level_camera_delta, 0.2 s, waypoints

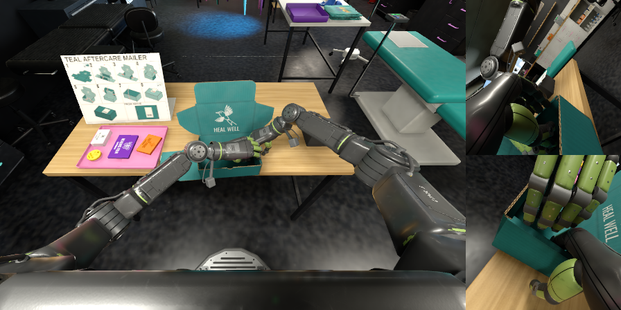R 107 601 438, 1 100 0, -100 1 -5, 34, tips 15 23 124, 21 71 125, 4 72 125, -12 72 121, -28 74 110. L 74 540 372, 49 81 31, -85 52 -1, 23, tips 15 -28 124, 21 -66 126, 4 -66 125, -12 -66 122, -28 -68 109. Base. Head 0 54. Camera 1430, 0 81 58, 100 0 0

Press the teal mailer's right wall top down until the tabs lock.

R500500500500501500499t500501500i500500500m500501500r500500500l500500500 L500508499499500502498t500499500i500505499m499501500r500501500l500500500 B500500500 E500500
